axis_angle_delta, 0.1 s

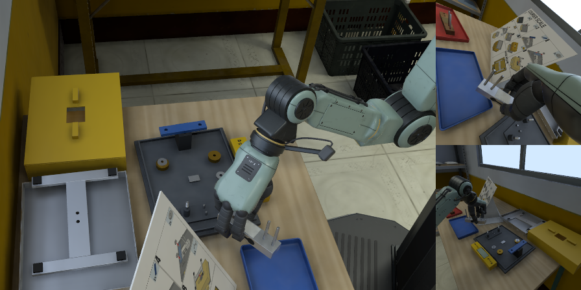R 448 341 101, 0 0 -100, 46 89 0, 24, tips 20 34 148, 31 77 150, 8 77 150, -13 52 67. Base. Camera 444 925 951, 8 -67 -74, -98 -20 8

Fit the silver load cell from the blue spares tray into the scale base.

position: 2.5 -1.7 0.5; rotation: 0.00 0.00 1.00 9.0; gripper: 0.9; thumb: 0.4 3.5 -1.4; index: -0.3 -1.9 -0.6; middle: -0.1 -1.8 -0.7; ring: 0.0 0.0 0.0
base: 0.0 0.0 0.0
